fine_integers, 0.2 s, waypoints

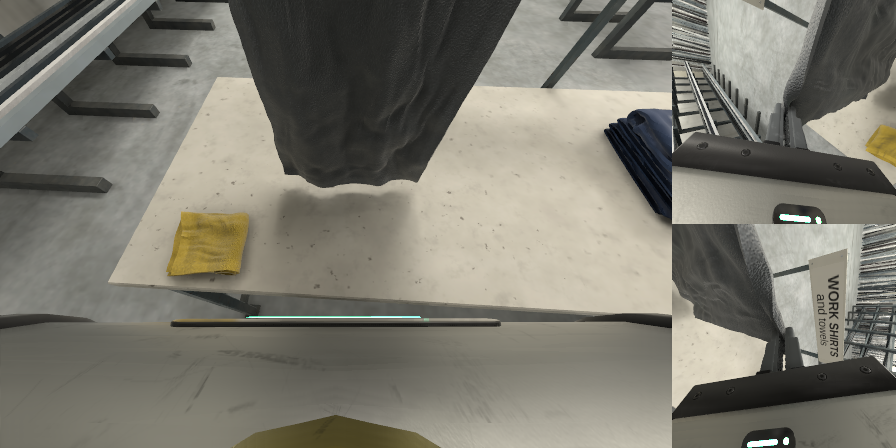R 440 -191 1360, 76 -5 -64, 64 -4 76, 5. L 456 86 1361, 77 -4 -64, -64 4 -77, 4. Base. Head 0 62. Camera 104 0 1275, 47 0 -88, 0 -100 0
43988,-19103,136012,17460,16419,7608,538,45619,8629,136127,-16580,17511,-8215,407,0,0,0,-11,10824

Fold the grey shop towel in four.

42171,-18992,135983,17937,16875,7118,671,43871,8767,135995,-17118,18042,-7658,0,-19,-2,-1,-14,10822
